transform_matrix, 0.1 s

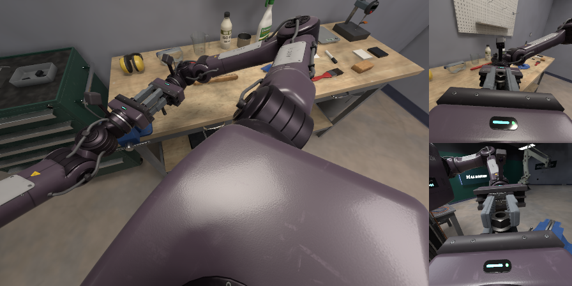R 417 -233 216, 3 100 0, 100 -3 0, 19. L 418 -287 249, -3 -100 0, -100 3 0, 21. Camera 86 -61 560, 23 -43 -87, -88 -47 0
right matrix: -0.003 1.000 0.029 0.417 -0.003 -0.029 1.000 -0.233 1.000 0.003 0.003 0.216; gripper: 0.019
left matrix: 0.002 -0.999 -0.033 0.418 0.001 0.033 -0.999 -0.287 1.000 0.002 0.001 0.249; gripper: 0.021

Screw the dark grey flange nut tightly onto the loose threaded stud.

right matrix: -0.005 0.999 0.032 0.429 -0.001 -0.032 0.999 -0.237 1.000 0.005 0.002 0.216
left matrix: 0.000 -0.999 -0.033 0.418 0.002 0.033 -0.999 -0.287 1.000 0.000 0.002 0.250; gripper: 0.000
